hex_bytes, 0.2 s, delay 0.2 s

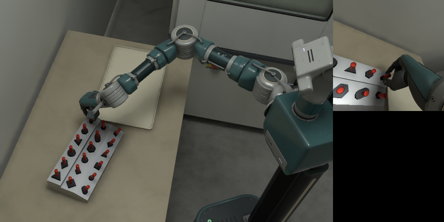R -156 1326 982, 0 100 0, -82 0 57, 4, tips 14 32 124, 16 58 126, 7 44 67, -10 40 61, -22 40 55. Base. Camera 2213, 8 79 61, 100 -10 0

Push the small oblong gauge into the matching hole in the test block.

80280372A800800800DFE80C81A8018008008007FA80D81A8007FB80E8057F9813800800800
